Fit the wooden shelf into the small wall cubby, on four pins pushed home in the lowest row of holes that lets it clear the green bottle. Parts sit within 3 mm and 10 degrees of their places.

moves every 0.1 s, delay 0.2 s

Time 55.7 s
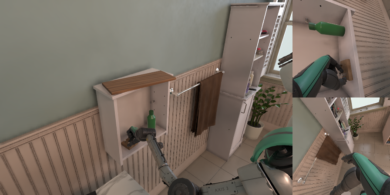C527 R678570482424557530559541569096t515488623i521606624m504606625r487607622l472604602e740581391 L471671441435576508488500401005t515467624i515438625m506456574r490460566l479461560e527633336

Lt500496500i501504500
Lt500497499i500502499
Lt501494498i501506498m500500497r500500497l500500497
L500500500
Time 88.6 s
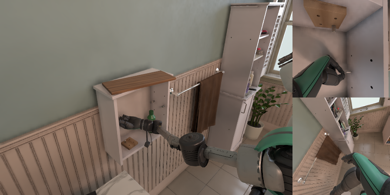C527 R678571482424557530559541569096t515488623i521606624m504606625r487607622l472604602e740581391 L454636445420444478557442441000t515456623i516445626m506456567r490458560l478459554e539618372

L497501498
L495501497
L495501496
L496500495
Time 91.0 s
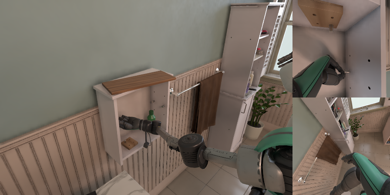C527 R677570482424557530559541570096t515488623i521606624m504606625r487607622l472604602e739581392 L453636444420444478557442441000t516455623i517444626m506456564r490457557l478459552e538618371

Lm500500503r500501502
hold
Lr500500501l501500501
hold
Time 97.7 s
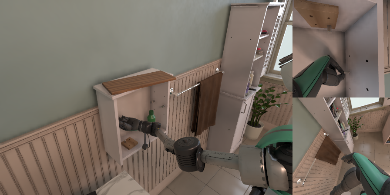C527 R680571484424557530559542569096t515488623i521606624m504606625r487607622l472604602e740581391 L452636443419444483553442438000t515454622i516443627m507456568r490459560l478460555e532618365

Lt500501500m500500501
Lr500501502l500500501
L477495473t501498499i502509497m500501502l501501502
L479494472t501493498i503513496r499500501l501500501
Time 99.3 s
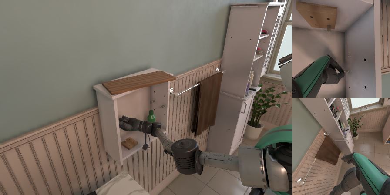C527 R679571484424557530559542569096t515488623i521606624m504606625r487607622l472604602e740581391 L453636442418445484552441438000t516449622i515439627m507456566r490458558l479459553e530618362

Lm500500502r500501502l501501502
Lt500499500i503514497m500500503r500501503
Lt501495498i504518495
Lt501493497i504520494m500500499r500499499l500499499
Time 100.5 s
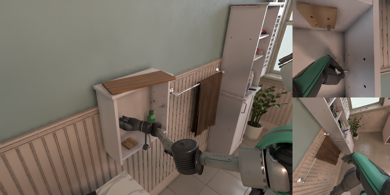C527 R679571484424557530559542569096t515488623i521606624m504606625r487607622l472604602e740581391 L453635442418445484552441438000t515453623i515437628m507456566r490458559l478459553e530618361

Lm500500497l500499498
Lt500503501i502512497r500499498
L478493475m499500500r499500500l501500500
Lm500500502r500501502l501501502
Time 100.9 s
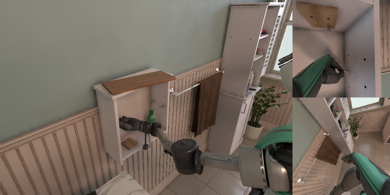C527 R679571484424557530559542569096t515488623i521606624m504606625r487607622l472604602e740581391 L453635442418445484552441438000t516449622i515438628m507456565r490458557l478459552e530618362

L477494476t500499500i503514496m500500503r500501503
Lt500495498i503519494m500500502r500500501
Lt501493498i504520494m500500499r500499499l500499499
Lt501495498m500500497r500499498
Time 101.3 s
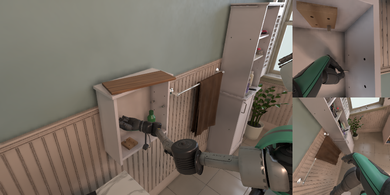C527 R679571484424557530559542569096t515488623i521606624m504606625r487607622l472604602e740581391 L453635442418445484552441438000t516451623i515438628m507456566r490458559l479460554e530618362

Lt500499500i503516496r500499497l500499498
Lt500503501i502512497r500500499l500500499
Lm500500501r500501501l500501501
Lm500500503r500501502
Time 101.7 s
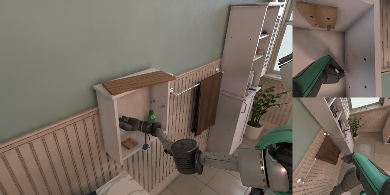C527 R679571484424557530559542569096t515488623i521606624m504606625r487607622l472604602e740581391 L453635442418445484552441438000t516450623i515439628m507456564r490457557l478458552e530618362

Lt500497498i503516495r500501502l501501502
Lt501493497i504520494m500500501r499500500l501500500
Lm500500498r500499499l500499499
Lt500495498m500500497r500499498l500499498
Lt499503501i502512497r500499498
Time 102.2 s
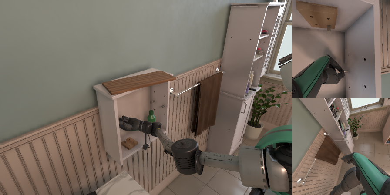C527 R679571484424557530559542569096t515488623i521606624m504606625r487607622l472604602e740581391 L453635442418445484552441438000t516450622i515439628m507456567r490458559l479460553e530618362

Lm499500500r499500500l501500500
L478494476m500500502r500501502l501501502
L482496484t500499500i502514496m500501503r500501503
L487499493t501494498i504518494m500500502r500500501
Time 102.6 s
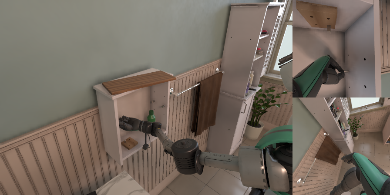C527 R679571484424557530559542569096t515488623i521606624m504606625r487607622l472604602e740581391 L453635442418445484552441438000t515452623i515438628m506455564r490458557l478459552e530618362

L493500499t501493497i504519494m500500499r500499499l500499499
L499500502t500496498i502513496m500500497r500499497l500499498
L502500502t500501500i501508498m500500498r500499498
L503499503i501507498m500500501r500500501l500500501
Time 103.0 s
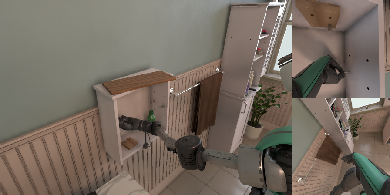C527 R678571483424557530559541570096t515488623i521606624m504606625r487607622l472604602e739581392 L453636444420444480555442440000t516452623i516443627m506456566r490458559l478459553e535618368

L504499503i501506498r500501502
L503499503m500500503r500501502l501501502
Lt500498499r500501502
Li501505499l501501501
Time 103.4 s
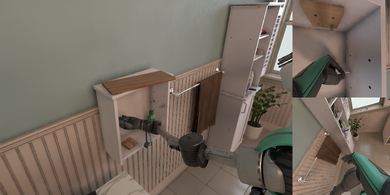C527 R677570482424557530559541570096t515488623i521606624m504606625r487607622l472604602e739581392 L454636444420444478557442442000t516455624i516444626m506456566r490458559l478459553e539618372

Ll500500501
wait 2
Lt500498499
L501499500t500499499i501504499
L502499499t500501499i501502499m500500502r500500501l501500501
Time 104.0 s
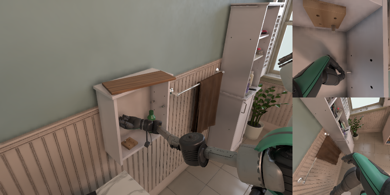C527 R678570482424557530559541569096t515488623i521606624m504606625r487607622l472604602e740581391 L454636445420444478557442441000t516456624i517444627m506456568r490459560l478460555e539618372

L502498497t500505500i500499500m500501505r500500502l500500502
L499499496501501500500t499508501i499496500m500500506l500500503
L497500497m500500505r500500502l500500502
L496500497500500500500r500500502l500500502
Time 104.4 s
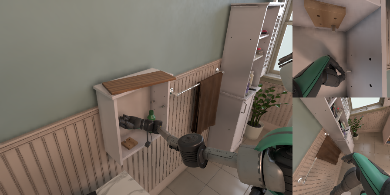C527 R678571482424557530559541569096t515488623i521606624m504606625r487607622l472604602e740581391 L455635445420444478557442441000t516458623i517444626m506457571r490459562l478460556e538618371

L496500497t500501500i499500500r500500502
L495499495i500501500r500500502
L495499494l501501501
L495498492i500502499r500501501
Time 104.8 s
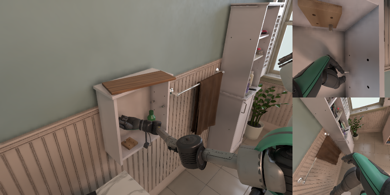C527 R678571482424557530559541569096t515488623i521606624m504606625r487607622l472604602e740581391 L453636443420444478556442441000t515464624i516441626m506456574r490459564l478460558e536618369

L494498490r500501501
L493497489i501504498
L492497488
Lt500499500i501506498
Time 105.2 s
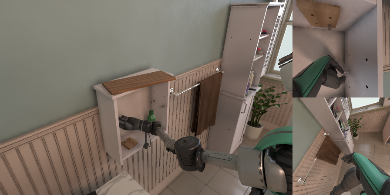C527 R678571483424557530559541569096t515488623i521606624m504606625r487607622l472604602e740581391 L453635443419444480555442440001t515463624i515440626m506456575r490460566l479461559e534618367

Li501508498
hold
Li501509498
Li502510498
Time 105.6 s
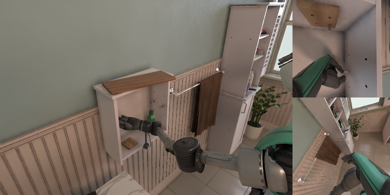C527 R678571483424557530559541569096t515488623i521606624m504606625r487607622l472604602e740581391 L453635443419444481555442440000t515463624i515439626m506456575r490460566l479461559e532618365

Li502511497
L491497488i502511497
L490497485i502512497
L488496482i502511497
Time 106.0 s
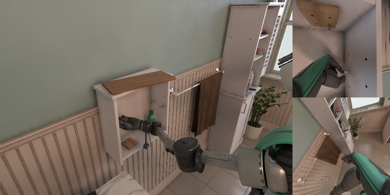C527 R678571483424557530559541569096t515488623i521606624m504606625r487607622l472604602e740581391 L453635443419444481554442439000t515463624i515441626m506456575r490460566l479461559e532618365

L486497479
L484498479i500502499
L492499489i499495501
L491499488t500499500i499494501
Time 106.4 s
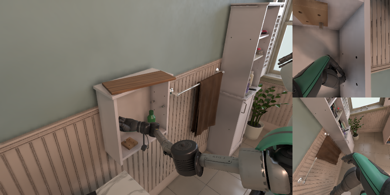C527 R678571482424557530559541570096t515488623i521606624m504606625r487607622l472604602e739581392 L450634437420444479556442440000t515463624i517450624m506456575r490460566l479461559e530618361

L491499489i499493502
Lt501500501i499493502
Lt501500500i499494502
Lt501495499i500500501m500500498r500500499l500500499
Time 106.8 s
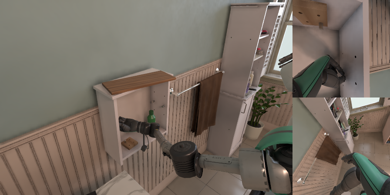C527 R679571483424557530559542569096t515488623i521606624m504606625r487607622l472604602e740581391 L451634437420444480555442440000t514462624i517448624m506456575r490460566l479461559e528618359

Lt501493498i500503499m500500497r500500497l500500497
Lt501494498i500502499
L491499492t500502501i499495502m500500501r500500501l500500501
L498499498i499493502l500500502
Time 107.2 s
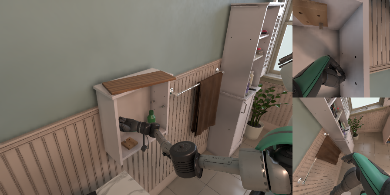C527 R679571483424557530559541569096t515488623i521606624m504606625r487607622l472604602e740581391 L451634437420444480555442440000t515460624i517449624m506456572r490460564l479461558e528618359

L502499502
Li499492502l500500501
L500500502
L500500501
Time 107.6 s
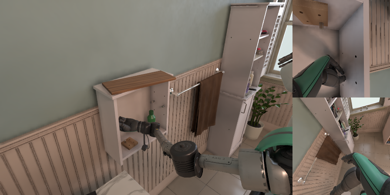C527 R678570482424557530559541570096t515488623i521606624m504606625r487607622l472604602e739581392 L451634437420444478556442441000t515462625i516444625m506456574r490460565l479461559e529618361

hold
hold
L505500505
L510500510
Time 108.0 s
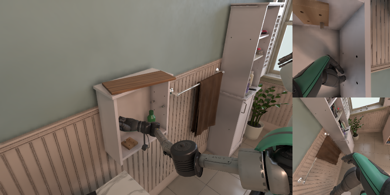C527 R678571482424557530559541570096t515488623i521606624m504606625r487607622l472604602e739581391 L451634437420444478556442441000t515462625i516442626m506456574r490460566l478461559e530618361

L512500512i499499501
L511500511i499499500
L508501509i500502499
L504501506i500503499
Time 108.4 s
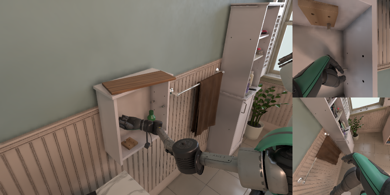C527 R678571482424557530559541569096t515488623i521606624m504606625r487607622l472604602e740581391 L455634441420444478556442441000t515462625i515440627m506456574r490460566l478461559e532618364

L500502504
L498502503i500501500
hold
hold
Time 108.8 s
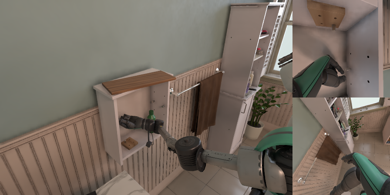C527 R678570482424557530559541569096t515488623i521606624m504606625r487607622l472604602e740581391 L456634444420444478556442441000t515463625i516443626m506456574r490460566l478461559e535618368

hold
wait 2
L499500499
hold
L499500499
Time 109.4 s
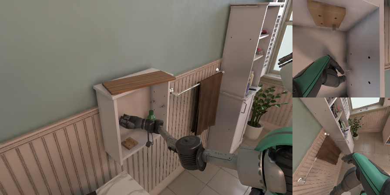C527 R678570482424557530559541569096t515488623i521606624m504606625r487607622l472604602e740581391 L456635444420444478556442441000t515463625i516443626m506456574r490460566l478461559e536618368

hold
hold
hold
L496502502t500494500i501506500
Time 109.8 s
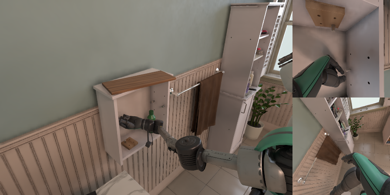C527 R678570482424557530559541569096t515488623i521606624m504606625r487607622l472604602e740581391 L456635444420444478556442441000t515463625i516443626m506456574r490460566l478461559e535618368

L493504503
L493503501500500499500t500497499i500504499
L495501498t501493498i501508498m500500499r500500499l501500499
L495500496t501494498i501505499m500500498r500500498l501500498
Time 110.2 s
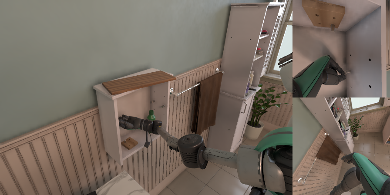C527 R678570482424557530559541569096t515488623i521606624m504606625r487607622l472604602e740581391 L454636445420444478556442441000t515459625i517447626m506456574r490460566l478461559e538618371

L495500495m500500497
L493499492r500499498l500499498
L489499487
L482500480t500495498i500502499
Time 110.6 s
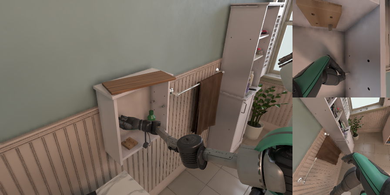C527 R678571482424557530559541569096t515488623i521606624m504606625r487607622l472604602e740581391 L452636444419445479556442441000t515459625i517449626m506456572r490460564l479461558e537618370

L477499474t500496498
L476499474m500500501r500501501l500501501
Lt501496499i501503499
Lt501496499i501502499
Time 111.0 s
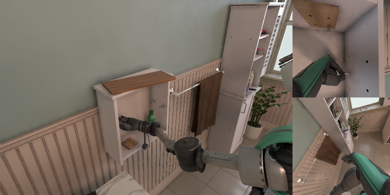C527 R680571484424557531559542569096t515488623i521606624m504606625r487607622l472604602e740581391 L452636443418445482553441439000t514459625i516448626m506456571r490459563l479460557e533619365

hold
Lt501497499i501501500m500500501
Lr500500501l500500501
Lt500495499i501503499
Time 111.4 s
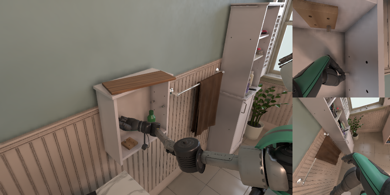C527 R679571484424557530559542569096t515488623i521606624m504606625r487607622l472604602e740581391 L452637443418445483552441438000t515460625i516448626m506456572r490460564l479461558e532619365

L477497476t500494498i501506498m500500499r500499499l500499499
L482497483m500500497r500499498l501499498
L490497491r500500497
L496497497t501496499m500500497r499500498l500500498
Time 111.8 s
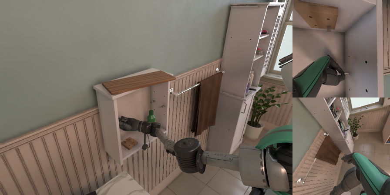C527 R680571483424557530559542569096t515488623i521606624m504606625r487607622l472604602e740581391 L452637443418445483553441438000t514457624i516446626m506456572r490459564l478460558e532619364

L501496500r499500498
L501496499l500500499
L500496497r500499499
L499497496
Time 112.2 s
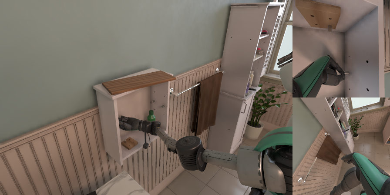C527 R677571482424557530559541570096t515488623i521606624m504606625r487607622l472604602e739581392 L452636443419445479555442441000t514457624i516446626m506456569r490459561l478460556e536619368

L497498495
L492499492
L487499487
L481499480t501496498i502505498
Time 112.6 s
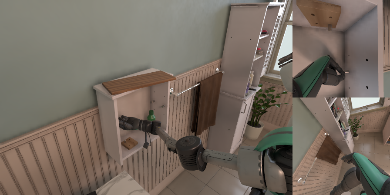C527 R678571482424557530559541569096t515488623i521606624m504606625r487607622l472604602e739581391 L453636443419445479555442441000t514458624i516447626m506456569r490459561l479460555e536618368

L475499474
L474499474i501504499
L476500476t500496498
Li501502499
